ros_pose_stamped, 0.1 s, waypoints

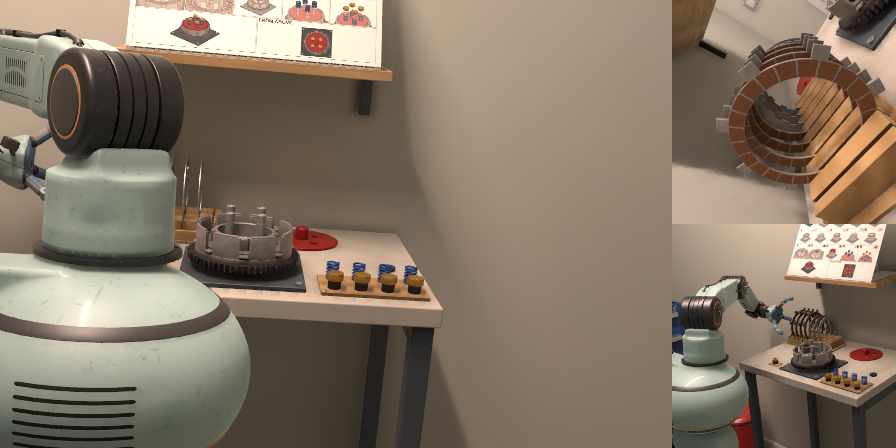R 563 129 107, 6 -100 -7, 0 7 -100, 142, tips 0 -94 139, 81 47 140, -82 47 139. Base. Camera -1040 -140 431, 97 -11 -24, -9 -99 9
pose: {position: {x: 0.5625, y: 0.1286, z: 0.1069}, orientation: {x: -0.023, y: 0.732, z: -0.680, w: 0.022}}
gripper: {position: 0.1421}
thumb: {thumb_x: 0.0000, thumb_y: -0.0940, thumb_z: 0.1390}
index: {index_x: 0.0809, index_y: 0.0468, index_z: 0.1396}
middle: {middle_x: -0.0817, middle_y: 0.0468, middle_z: 0.1392}
base: {forward: 0.0000, left: 0.0000, turn_left: 0.000}

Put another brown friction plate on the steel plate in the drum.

pose: {position: {x: 0.5650, y: 0.0990, z: 0.0858}, orientation: {x: -0.010, y: 0.726, z: -0.688, w: 0.010}}
gripper: {position: 0.1416}
thumb: {thumb_x: 0.0000, thumb_y: -0.0939, thumb_z: 0.1391}
index: {index_x: 0.0815, index_y: 0.0467, index_z: 0.1390}
middle: {middle_x: -0.0808, middle_y: 0.0468, middle_z: 0.1391}
base: {forward: -0.0007, left: -0.0003, turn_left: 0.000}
